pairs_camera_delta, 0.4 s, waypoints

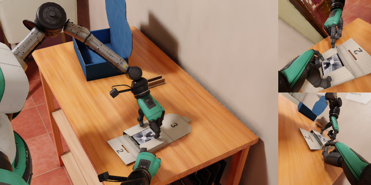R 19 259 1161, 11 46 88, 24 -87 42, 0, tips 32 78 95, 30 114 120, 5 40 64, -10 38 59, -22 37 54. L 35 140 1263, -1 78 63, -64 -49 59, 41, tips 15 -8 118, 15 -84 119, 6 -44 74, -10 -40 66, -22 -39 59. Camera 924, 0 -78 -62

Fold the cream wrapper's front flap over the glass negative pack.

R: position x=-7 y=-10 z=-9 rotation rx=-2.2 ry=-0.1 rz=+0.6 thumb thumb_x=+1 thumb_y=+1 thumb_z=+0 index index_x=-1 index_y=-8 index_z=+3 middle middle_x=+0 middle_y=+0 middle_z=+0 ring ring_x=+0 ring_y=+0 ring_z=+0 little little_x=+0 little_y=+0 little_z=+0 | L: position x=-2 y=+7 z=+7 rotation rx=+0.0 ry=-0.1 rz=+0.3 grip=+2 thumb thumb_x=+1 thumb_y=+1 thumb_z=+1 index index_x=+1 index_y=-4 index_z=+0 middle middle_x=+0 middle_y=+0 middle_z=+0 ring ring_x=+0 ring_y=+0 ring_z=+0 little little_x=+0 little_y=+0 little_z=+0
